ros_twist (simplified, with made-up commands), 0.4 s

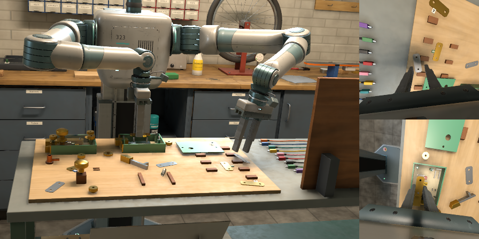R 407 -14 941, 0 0 -100, 100 0 0, 25. L 559 316 932, -2 -21 -98, 33 -92 19, 38. Base. Camera 2021 -291 1481, -93 24 -28, 23 97 7

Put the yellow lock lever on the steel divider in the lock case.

right_twist: {linear: {x: 0.000, y: 0.005, z: -0.017}, angular: {x: -0.02, y: -0.01, z: 0.00}}
right_gripper: {position: 0.015}
left_twist: {linear: {x: 0.000, y: 0.000, z: 0.000}, angular: {x: 0.00, y: 0.00, z: 0.00}}
left_gripper: {position: 0.038}
cmd_vel: {linear: {x: 0.000, y: 0.000}, angular: {z: 0.000}}
